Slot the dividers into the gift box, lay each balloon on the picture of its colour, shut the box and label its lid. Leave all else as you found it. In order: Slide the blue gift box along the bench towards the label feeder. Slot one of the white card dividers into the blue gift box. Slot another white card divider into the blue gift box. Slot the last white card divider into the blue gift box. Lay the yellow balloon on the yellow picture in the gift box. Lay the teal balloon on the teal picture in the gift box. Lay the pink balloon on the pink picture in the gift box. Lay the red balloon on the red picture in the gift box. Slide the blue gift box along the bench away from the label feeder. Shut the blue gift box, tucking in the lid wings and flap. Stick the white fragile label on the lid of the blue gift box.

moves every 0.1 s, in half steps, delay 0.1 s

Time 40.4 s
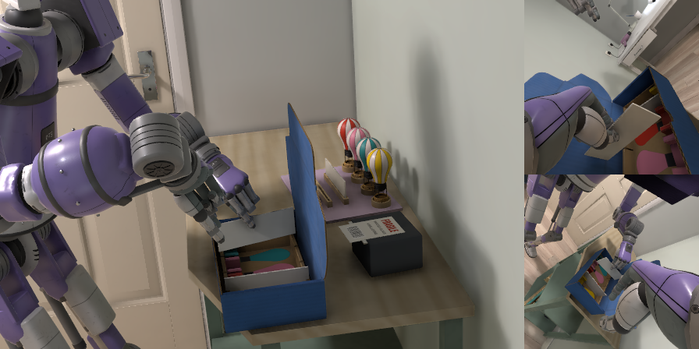C523 R469638527542591506487500599018t515524625i515570626m506543574r490540566e388612516 L479674599545589496462523590000t514459624i517447626m506455563r490457556e423659689

L506540489498510500500t506474488
L504526497
L502514502
L500506502
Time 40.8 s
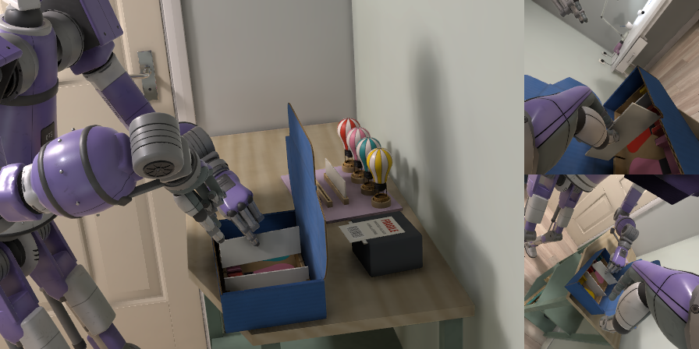C523 R469638527542591506487500599018t515524625i515570626m506543574r490540566e388612516 L480681597545589492469524592000t515459624i517448626m506455563r490457556e424659690

hold
hold
L502502500502504500500
L502506502504512501500
L502510502506516501500
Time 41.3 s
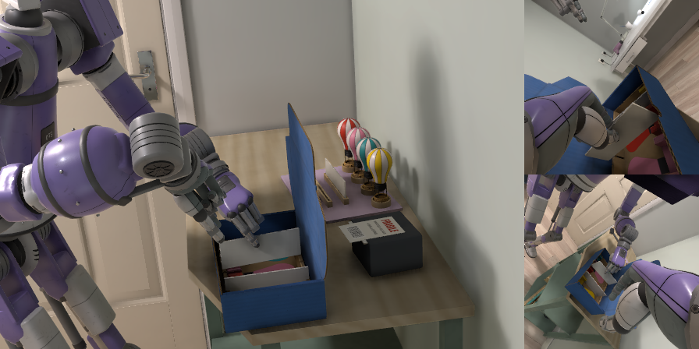C523 R469638527542591506487500599018t515524625i515570626m506543574r490540566e388612516 L480681597545589492469524592000t515459624i517448626m506455563r490457556e424658690

L502512502506512499500
L500514500504508499500
L500510500502508502500
L502510500502506502500
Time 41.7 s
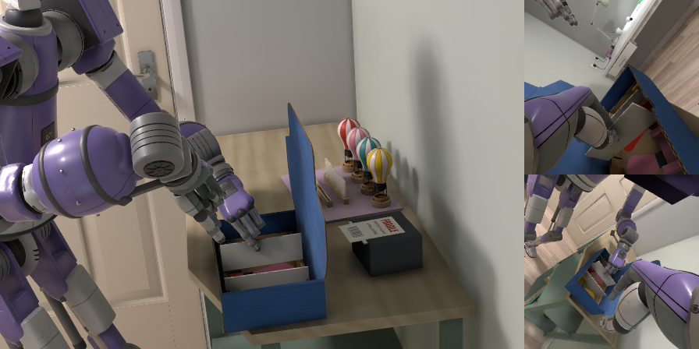C523 R469638527542591506487500599018t515524625i515570626m506543574r490540566e388612516 L480684597544589492478520595000t515459624i517448626m506455563r490457556e428656692

L502512500
L498514500
L498514500
L498514500
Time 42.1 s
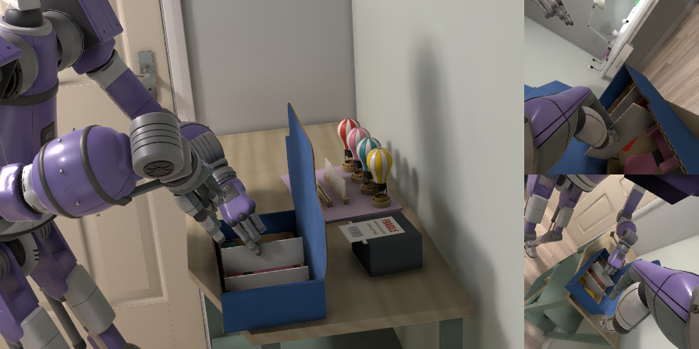C523 R469638527542591506487500599018t515524625i515570626m506543574r490540566e388612516 L481686597543590491480519596000t515459624i517448626m506455563r490457556e429656693

L500514500
L500514500
L500512502
L500512502
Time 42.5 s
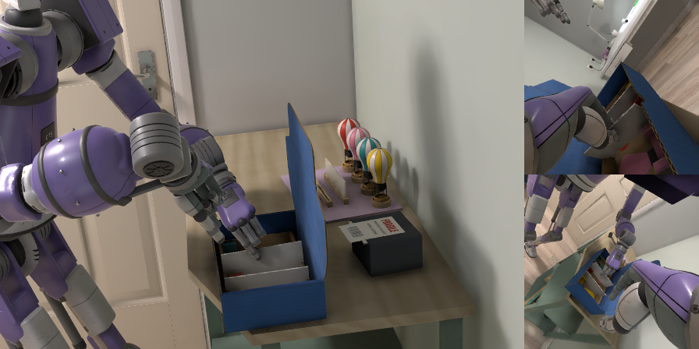C523 R469638527542591506487500599018t515524625i515570626m506543574r490540566e388612516 L480688597543590491480519596000t515459624i517448626m506455563r490457556e428656693

L500514500
L500514500
L500514500
L502512502t507473487
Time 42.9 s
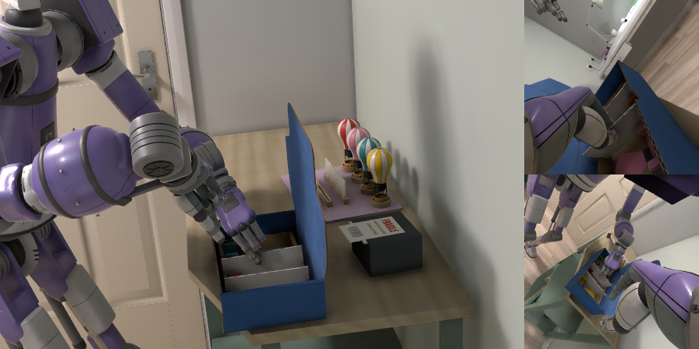C523 R469638527542591506487500599018t515524625i515570626m506543574r490540566e388612516 L480691597543590491480519596000t515459624i517448626m506455563r490457556e427657693

L500514500
L500514500
L500516500
L500520502
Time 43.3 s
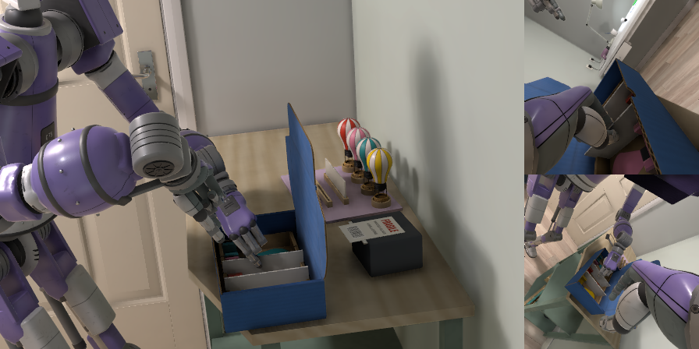C523 R469638527542591506487500599018t515524625i515570626m506543574r490540566e388612516 L480692597544589491480519596000t515459624i517447626m506455563r490457556e426657692

L500522502
L500500500
L500500502502500502500t504474487
L502502500
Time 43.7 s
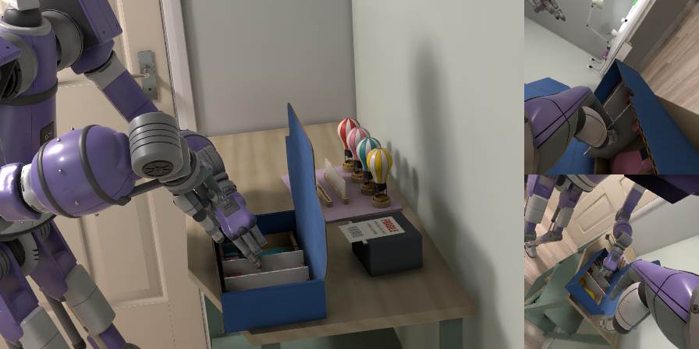C523 R469638527542591506487500599018t515524625i515570626m506543574r490540566e388612516 L480692597544589491480519596000t514458624i517447626m506455563r490457556e426657692

hold
hold
hold
hold
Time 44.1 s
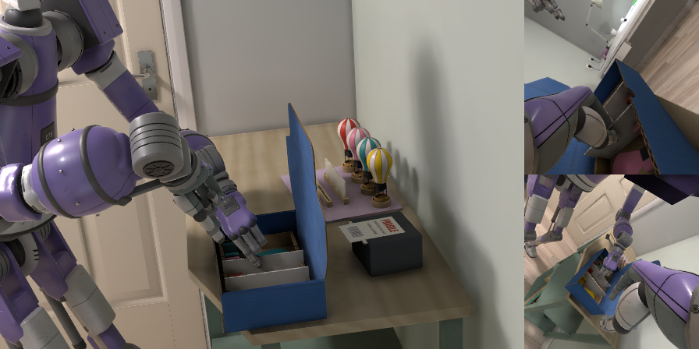C523 R469638527542591506487500599018t515524625i515570626m506543574r490540566e388612516 L480692597544590491480519596000t514458624i517447626m506455563r490457556e427657692

L500502502t502483494i503518493
Lt500497499i500503499
Lt500501500i500499500
L500502500t500502500
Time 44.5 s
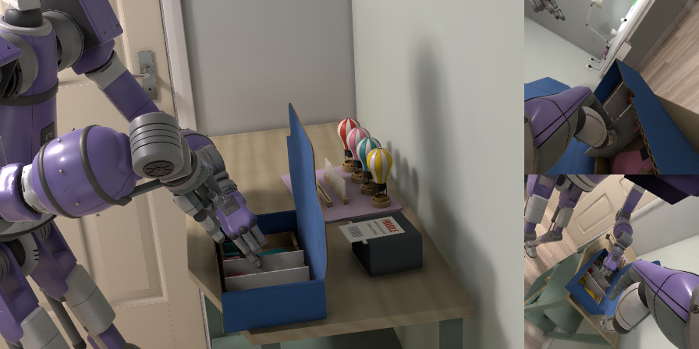C523 R469638527542591506487500599018t515524625i515570626m506543574r490540566e388612516 L480692597544590491480519596000t514459624i517446626m506455563r490457556e427657693

Lt500502500i500499500
Lt501502500i500498500
Lt501506500i499494499m500501503r500501503
Lt501506500m500500504r500501505
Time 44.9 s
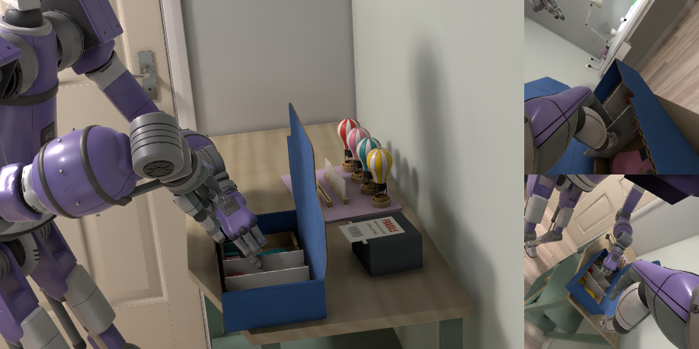C523 R469638527542591506487500599018t515524625i515570626m506543574r490540566e388612516 L480693597543590491480519596000t514462624i516444626m506455563r490457556e427657693

Lt501504500m500503505r500501505
Lm500501506r500501505
Lm500500505r500501505
L500498500m500499504r500501504
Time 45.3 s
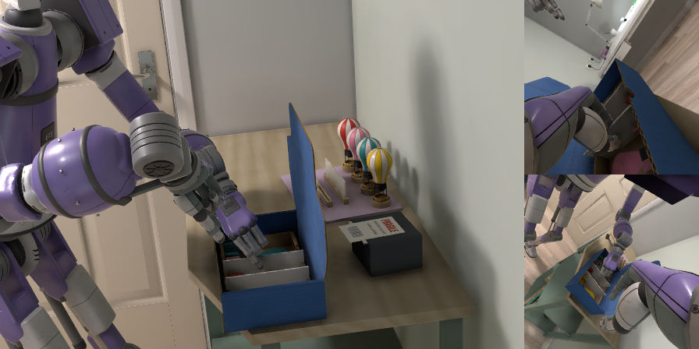C523 R469638527542591506487500599018t515524625i515570626m506543574r490540566e388612516 L480693597544590491480519596004t515467624i516439625m507457570r490459563e427657693

L500496500
L500492500m500500502
L500486500
L500474500
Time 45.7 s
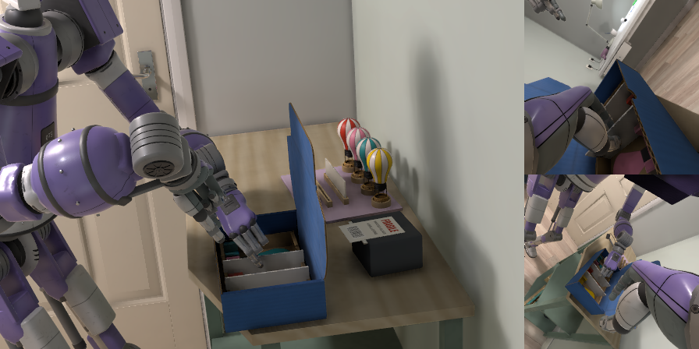C523 R469638527542591506487500599018t515524625i515570626m506543574r490540566e388612516 L480691597544590491480519596004t515467624i516439625m507457573r490459566e427657693

L501462506
L501456518502496502500
L503454538503488504500
L503464564505480505500
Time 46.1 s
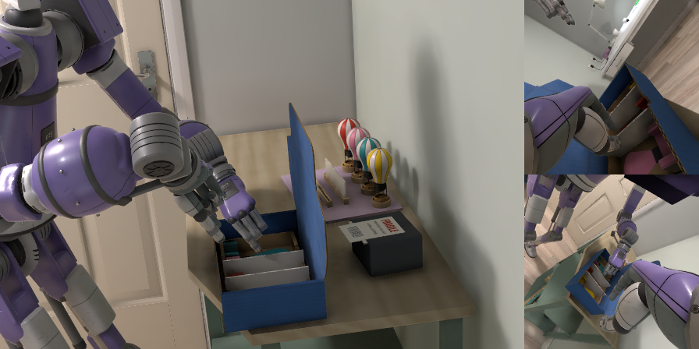C523 R469638527542591506487500599018t515524625i515570626m506543574r490540566e388612516 L481683599543590493478518596004t515467624i516439625m507457574r490459566e429656694

L506474588507474507500
L506484604509468506500
L506490615509464506500
L505498619509462506500
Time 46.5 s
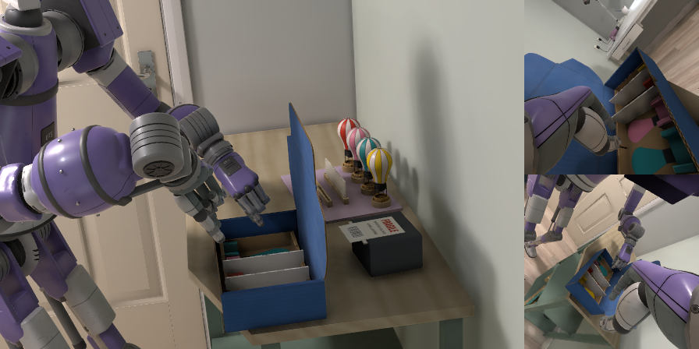C523 R469638527542591506487500599018t515524625i515570626m506543574r490540566e388612516 L482678619539592505459512590004t515467624i516439625m507457574r490459566e426654703

L507502621509460506500
L509506620509458506500
L515508619509458506500
L523508616511456506500
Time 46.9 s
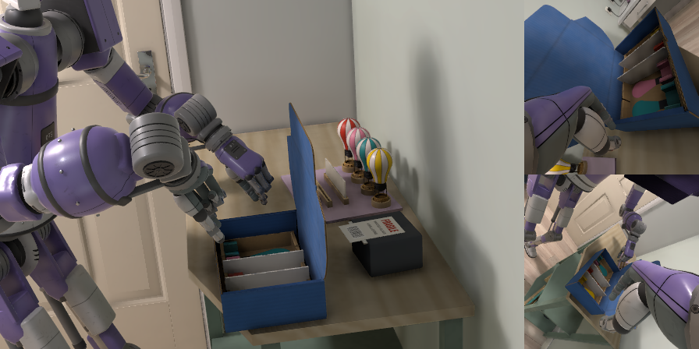C523 R469638527542591506487500599018t515524625i515570626m506543574r490540566e388612516 L483679647530593523432504573004t515467624i516439625m507457574r490459566e418651718

L534508610509456505500
L549508605507454505500
L564506600505454505500
L579502590505454503500
